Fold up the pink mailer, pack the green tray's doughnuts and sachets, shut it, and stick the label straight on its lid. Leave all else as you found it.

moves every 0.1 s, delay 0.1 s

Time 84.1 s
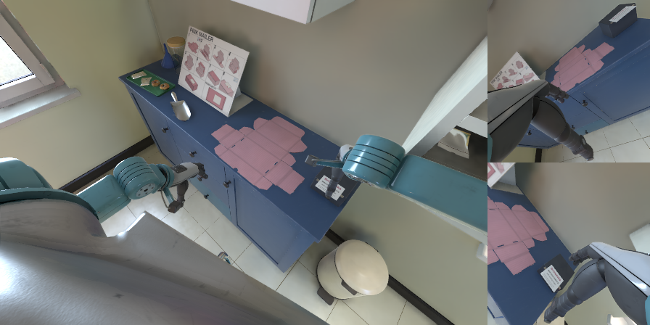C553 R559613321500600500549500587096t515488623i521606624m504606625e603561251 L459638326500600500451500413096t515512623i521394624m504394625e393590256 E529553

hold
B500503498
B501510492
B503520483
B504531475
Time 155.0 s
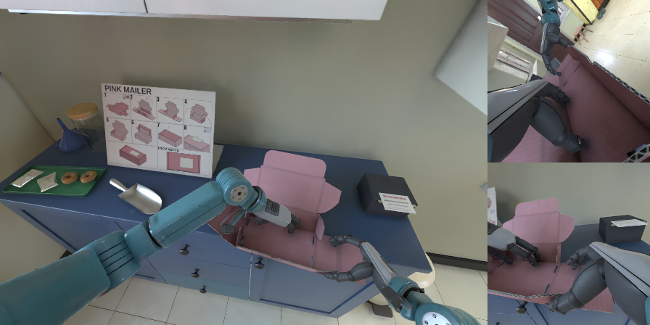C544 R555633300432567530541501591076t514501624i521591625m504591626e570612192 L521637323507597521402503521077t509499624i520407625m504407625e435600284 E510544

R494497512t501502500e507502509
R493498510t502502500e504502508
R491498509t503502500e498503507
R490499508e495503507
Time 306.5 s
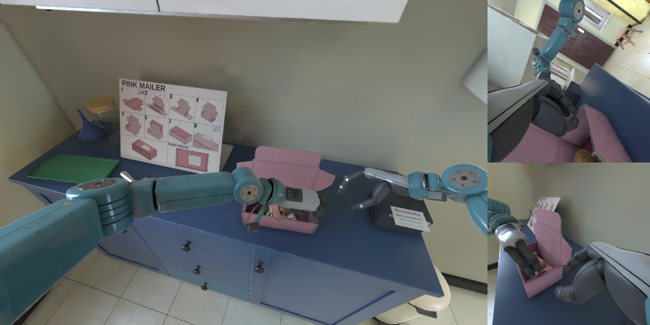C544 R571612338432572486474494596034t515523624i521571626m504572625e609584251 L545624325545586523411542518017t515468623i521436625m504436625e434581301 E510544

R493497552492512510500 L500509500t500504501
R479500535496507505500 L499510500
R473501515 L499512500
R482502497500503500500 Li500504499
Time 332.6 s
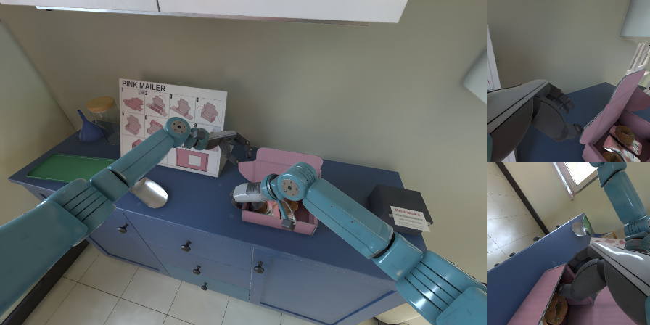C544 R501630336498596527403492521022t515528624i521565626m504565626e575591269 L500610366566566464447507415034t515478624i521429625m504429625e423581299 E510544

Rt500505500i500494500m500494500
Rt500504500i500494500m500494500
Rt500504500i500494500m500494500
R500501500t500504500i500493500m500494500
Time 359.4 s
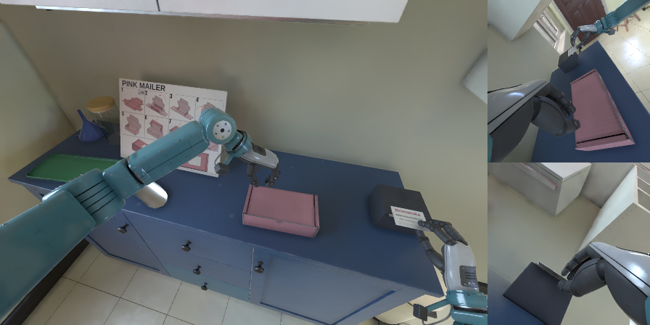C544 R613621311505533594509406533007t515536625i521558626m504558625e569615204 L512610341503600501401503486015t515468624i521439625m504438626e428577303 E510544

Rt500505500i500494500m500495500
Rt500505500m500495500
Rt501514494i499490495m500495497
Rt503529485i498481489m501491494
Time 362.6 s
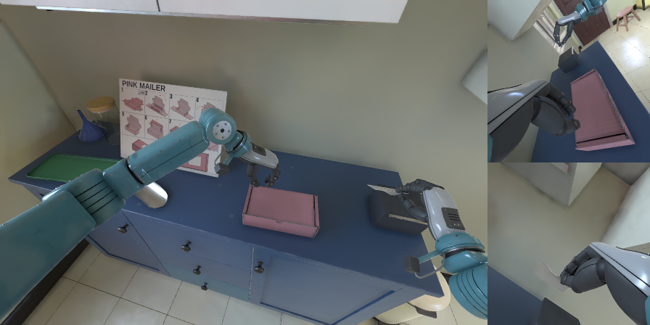C544 R590602325500557582515419557000t515545623i521553625m504553624e606597202 L512610341503600501401503486015t515468624i521439625m504438626e428577302 E510544

R447502499505496499500
R447504499503497499500t505532481i498472484e466524504
R447508499
R448511499
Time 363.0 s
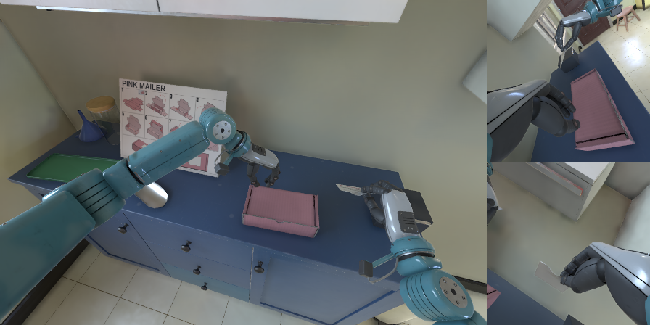C544 R570603325498554584512416553000t515544623i521553625m504553624e592607204 L512610341503600501401503486015t515468624i521439625m504438626e428577303 E510544

R448511500
R449513500501499500500e454516502
R451517500
R459522500503500500500e458509498
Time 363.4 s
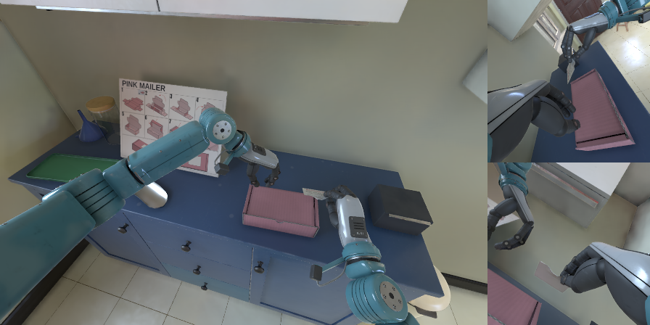C544 R548608325498553585512416553000t515544623i521553625m504553624e573614205 L512610341503600501401503486015t515468624i521439625m504438626e428577302 E510544

R470527501505500499500e479505503
R482527501505499499500e498501507
R493521500504499499500e506500507
R499513500503500499500e504500503
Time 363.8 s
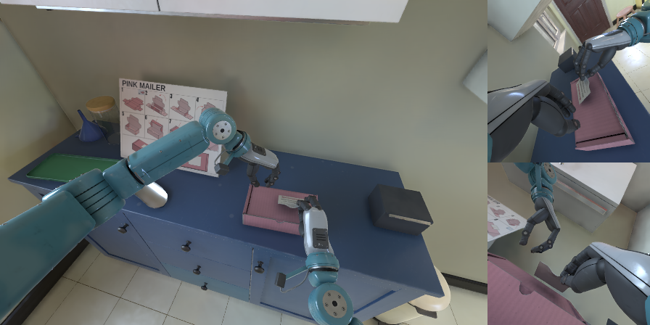C544 R536618325498547588511413547000t515544623i521553625m504553624e569615207 L512610341503600501401503486015t515468624i521439625m504438626e428577302 E510544

hold
R501501500
hold
hold
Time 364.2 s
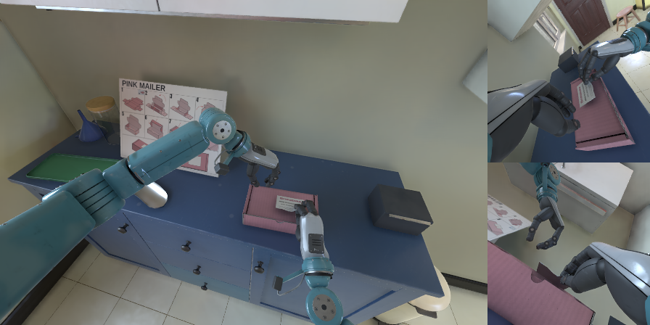C544 R536620325499546589510412546000t515544623i521553625m504553624e569615208 L512610341503600501401503486015t515468624i521439625m504438626e428577303 E510544

R499500501 L519506492
R497500501 L537512486500501500500
R497500501500499500500 L536518486
R497500501 L522521491
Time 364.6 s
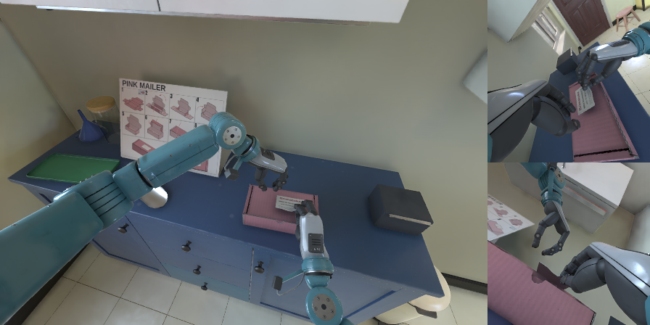C544 R535621326498546589510412546000t515544623i521553625m504553624e568615208 L523615337503600500401503487015t515468624i521439625m504438626e436579302 E510544

L509520495
R499500501t504531482 L503516498
L501512499
L500511500
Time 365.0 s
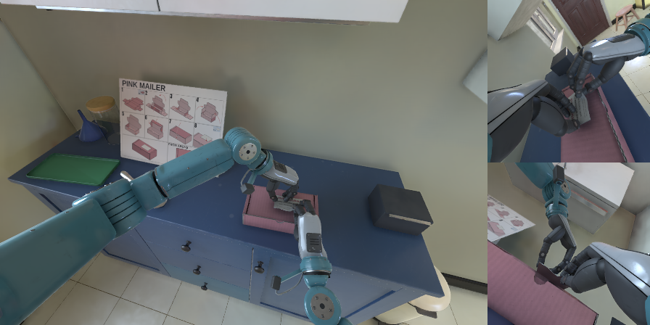C544 R535621326498546589510412546000t515544623i521553625m504553624e568615208 L526622336503600501401503487015t515468624i521439625m504438626e438582300 E510544

L499508500
Li500497501
Li500496502
hold
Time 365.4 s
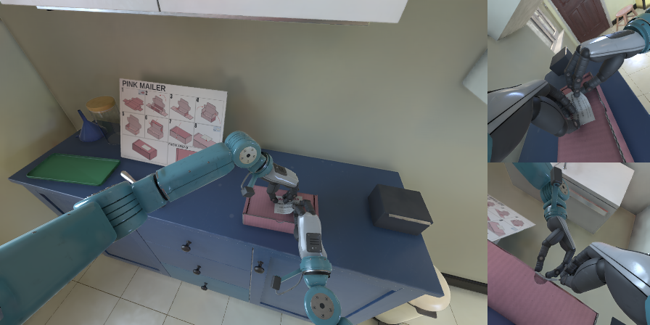C544 R535621326498546589509412546000t515544623i521552625m504553624e569615209 L526622336504600501401504487014t515469624i521442624m504438625e438583300 E510544

Rt503525487i498479489m501490495 Li500495502
R500499501t501509497i499493497m500497499 Li500494502
R500498501t500499500i500501500m500501500 Li500493502
R500497502t500499500i500501500 Li500492502
R501497502t500499500i500502500m500502500
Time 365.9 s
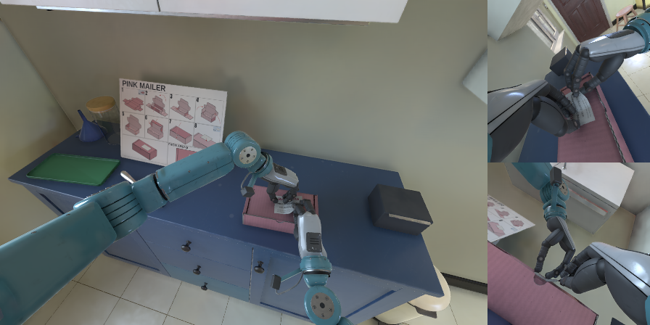C544 R535620326498546589510412546000t515541624i521554625m503555625e568615209 L526622336504600501401504487014t515469624i521441624m504438626e438583300 E510544

R501496502t500499500i500502500m500502500 Li501491503
R501496501t500496500i500507500m500506500
R500498499t500492500i500509500m500507500 Li501490502m500500499
R499500496t501492499i500507500 L499507500500500501500i500491502
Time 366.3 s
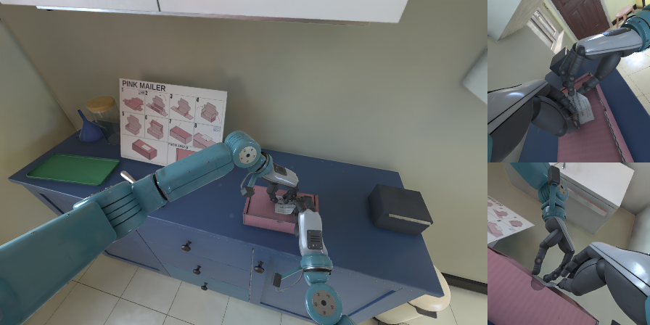C544 R535619326498546589510412546014t514532625i521562625m503561625e568615208 L526622336504600501401504487015t515468624i521439625m504438625e438583300 E510544

R499500495t501493499i500503500m501503500 Li500491502
R499500494 L499506501m500500501
R499500494 Lm500500501
R499500493
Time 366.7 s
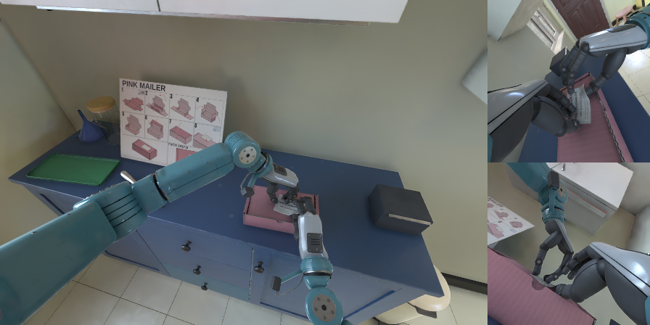C544 R535619324498546589510412546022t515526624i521563625m504563625e568615207 L526622336504600501401504487016t515468624i521437626m504438625e438583300 E510544

R498500491t500502500 Li500494501
R498500490 Li500495501
Rt499503500
R500500497t499503500 Li500498500
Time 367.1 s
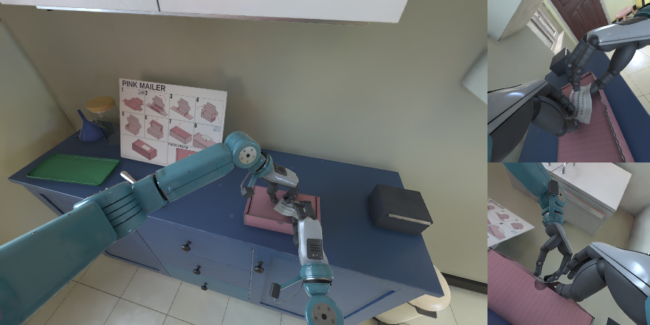C544 R534619321498546589510411546020t516528624i521563625m504563625e568615204 L526622336504600501401504487017t515468624i521434626m504438625e438583300 E510544

Rt499503500 Li500499500
Rt499503500 Li499500500
L498506501i500501500
Rt499502500 Li500502500
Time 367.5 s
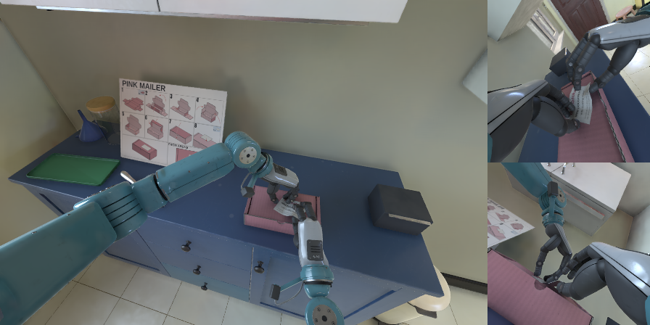C544 R534619321498546589510412546018t516530624i521563625m504563625e568615204 L526622336504600501401504487017t515468624i521434626m504438625e438583300 E510544

hold
Li500503499m500499500
Rt499501499 Li499504499
Rt500506500i500495500m500496500
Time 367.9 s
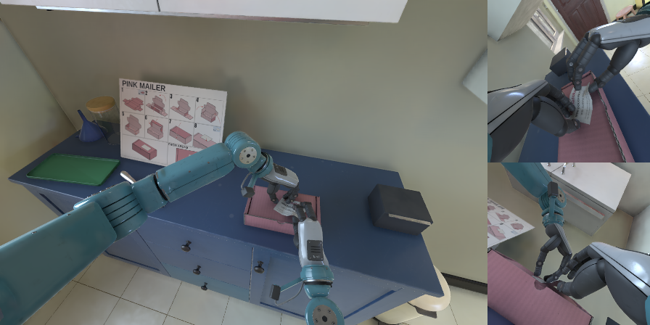C544 R534619321498546589510412546016t515532624i521563625m504563625e568615204 L526622336504600501401504487015t515468624i521437626m504438625e438583300 E510544

R501501501t500505500 Li500503499
Ri500495500m500496500
R502501501t500499500i500495500m500496500 Lt499501501
R502501501t500499500i500495500m500496500 Lt499502501i500499501
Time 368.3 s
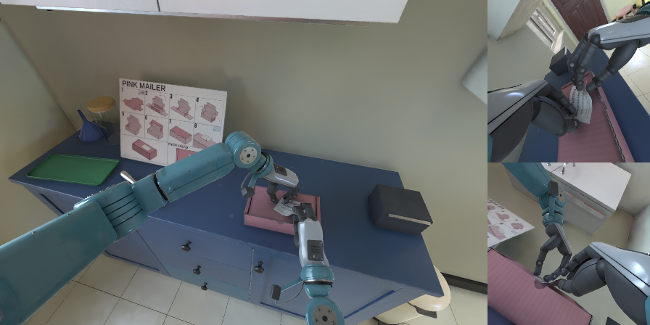C544 R534619321498546589510412546007t515536625i521557626m504558625e568615204 L526622336504600501401504487014t515467624i521439625m504438625e438582300 E510544

R501502501i500495500m500495500
R501501501i500495500m500495500
Rm500495500
Rt500507498i500496498m500499499 L498505501
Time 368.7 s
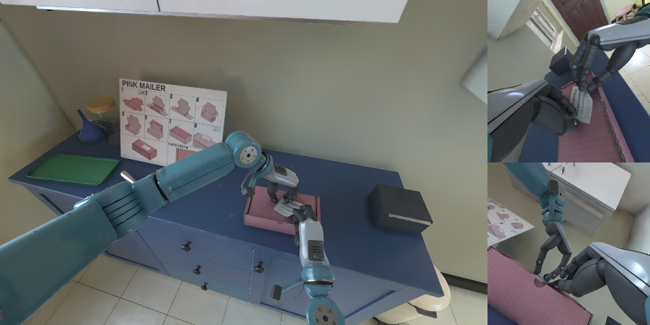C544 R535619321498546589510412546003t516534625i521552626m504552625e569615204 L526622336503600501401504487014t515467624i521438626m504438625e438582300 E510544

R500501501t501518494i499490495m500497498 L499503501
Rt501521492i499489494m500497497 L499500501t499503500i500500499
Rt502517494i499489495m500496498 L499496501
Rt503519492i499487494m500494497 L496491502t499503500
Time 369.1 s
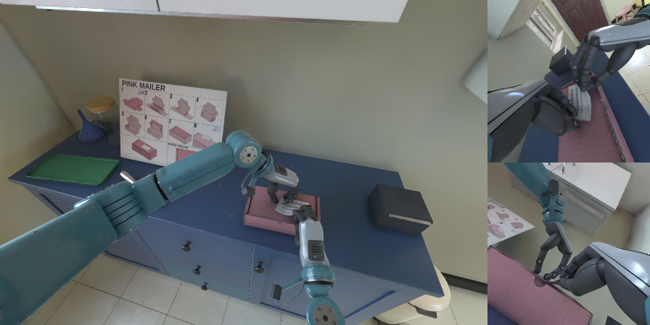C544 R535619321498546589510412546000t515540623i522550624m504552624e568615204 L526621336503600501401503487017t515470624i521439625m504438625e438582300 E510544

Rt504523490i498484493m501492496 L492486503t499500500
Rt504525488i496483492m501491495 L488484504t500498500i500500501
R500500500t504527488m501490495 L486485505
Rt504527487i497482491m500490495 L488489504
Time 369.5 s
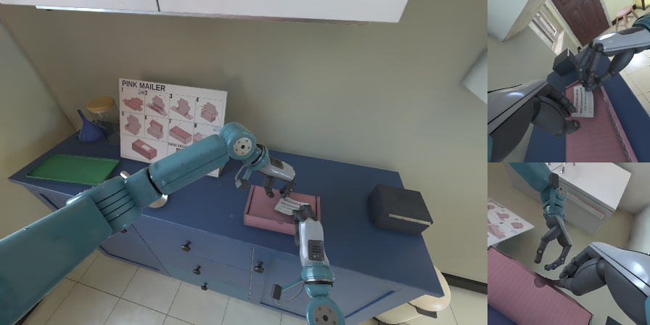C544 R535619321498546589510412546000t515541623i521549625m506552624e568615204 L521615338503600501401503487015t515468624i521438626m504438625e435580302 E510544

Ri498481490 L494494502
Rt505528486i498480489m499489494
Rt505529485
Ri498479489
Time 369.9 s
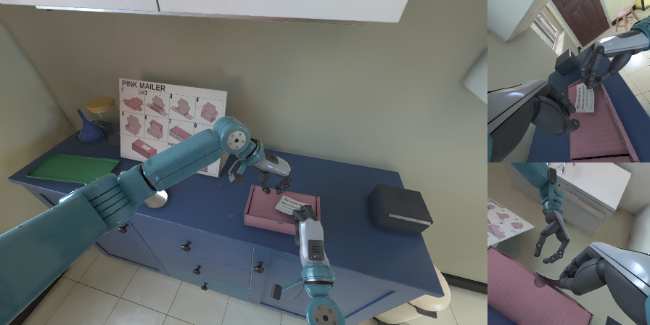C544 R535619321498546589510412546000t514541623i520549625m502551624e568615204 L520614338503600501401503487015t515468624i521438626m504438625e433579302 E510544

Rt507531484i498478488 L495503498500501500500
Rt507532483 L486507495e485501497
Ri498477487m503489494 L481511494500501500500
Rt507533482 L483514495
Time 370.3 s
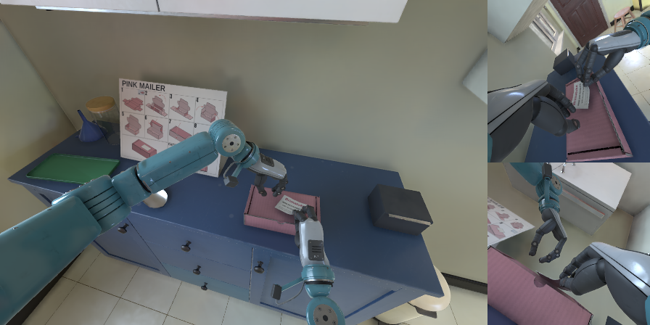C544 R535619321498546589510412546000t514540623i521549625m502550624e569615204 L515617336503600501401503488015t515468624i521439626m504438625e428580301 E510544

R500499501499500501500t507534481m503489493 L490515497
R501497502497500501500i498476486e497501499 L495512498
R501494504494500501500t507535480e496501500 L498509498
R500491506492499501500i498475485e498501504 L499507499
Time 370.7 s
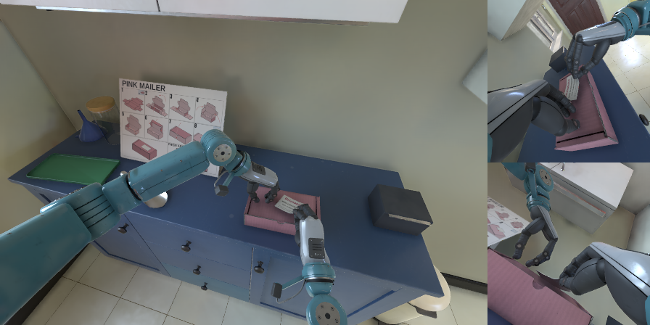C544 R535618322497551586511415551000t516541623i521549625m508550624e567615204 L512622335503600501401503488015t515468624i521439626m504438625e425583299 E510544

R499489507492498502500e503501509 L500504500
R499489508493498502500e509500513
R498490508493497501500e513499516
R498490508494496501500
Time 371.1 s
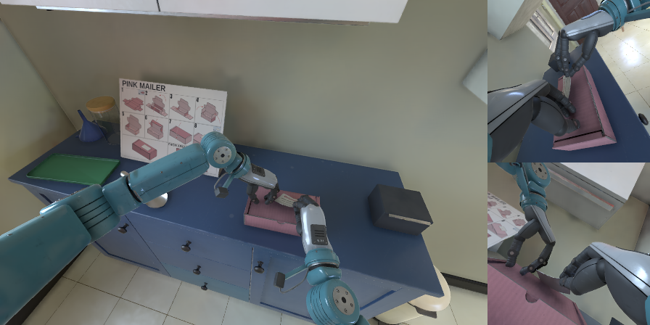C544 R534613326493560580510421560000t516541623i521549625m508550624e570615209 L512623335503600501401503488015t515468624i521439626m504438625e425583299 E510544

R499491508496495501500m497488492 L500502500
R500490508497494501500 Lt501501500
R500492505498494500500
R500496502
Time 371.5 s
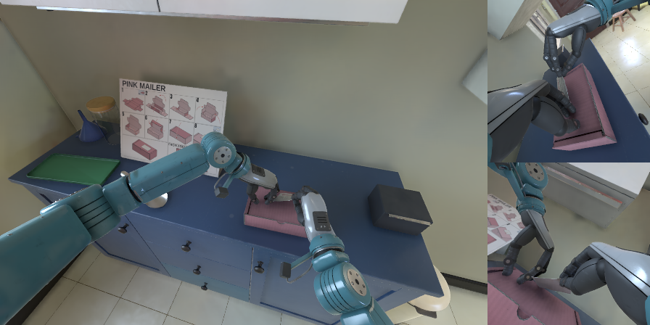C544 R534610328487563577507423564000t515541623i521549625m504550623e579613216 L512623335503600501401503488015t515468624i521439626m504438625e425583298 E510544

hold
hold
R502502499501496500500 L500499500t500503500i500497500m500498500
R505505498504493500500 L501495500t500506500i500495500m500496500
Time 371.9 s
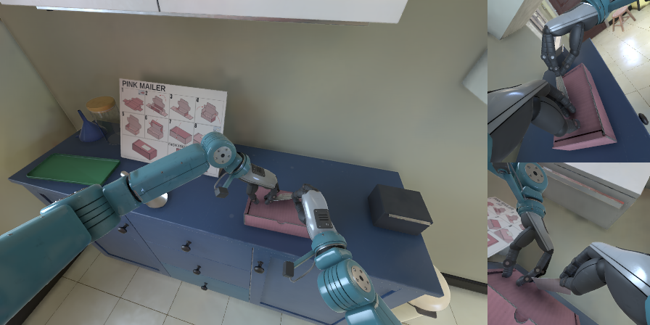C544 R534610328485562577504423563000t515541623i521549625m504550623e581613216 L512623335503600501401503488016t515469624i521438626m504437625e426583299 E510544

R507508496506491500500 L502489502t500506500
R506510495507491500500 L503485504t500503500
R504511494507491500500 L506484506t500500501
R503512495507492501500 L508486507t500499500
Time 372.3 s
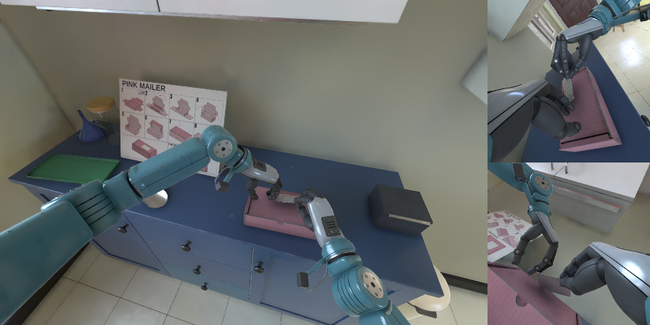C544 R536614326473554580496416555000t515541623i521549625m504550623e581612210 L514616337503600501401503488025t515474625i521434626m504434625e427580300 E510544

R503513496506494501500 L509490507
R503514496505496500500 L508494505
R502513497503498500500 L506497504
R502511498502500501500 L504499503
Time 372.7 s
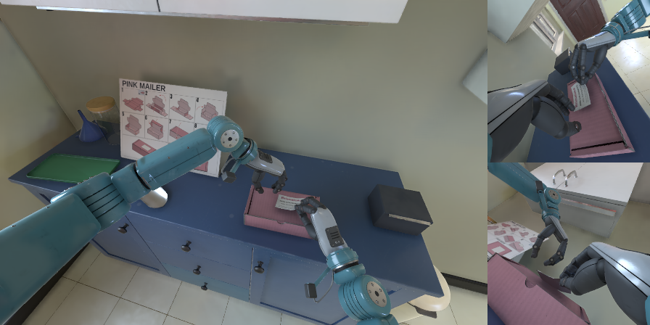C544 R537620324469548582494413549000t515541623i521549625m504550623e563615203 L517614339503600501401503488024t515473624i521434626m504434625e431578302 E510544

R501507499
R500503499501500500500t508535480m501488493
hold
hold
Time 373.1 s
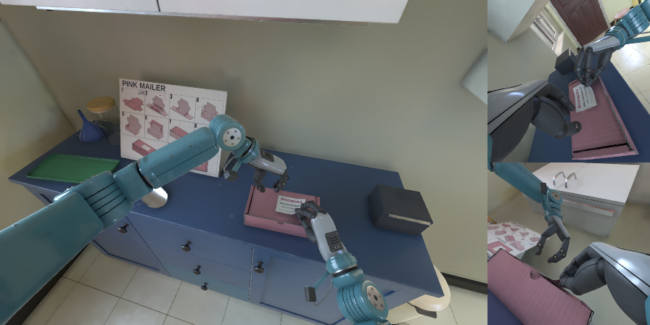C544 R537621324469547582494412548000t515541623i521549625m503550624e558615203 L517614340503600501401503488024t515473624i521434626m504434625e432578302 E510544

L512504495
R499499500500499500500 L523507491
L527509490
R500500499500499500500 L524510491500500501500
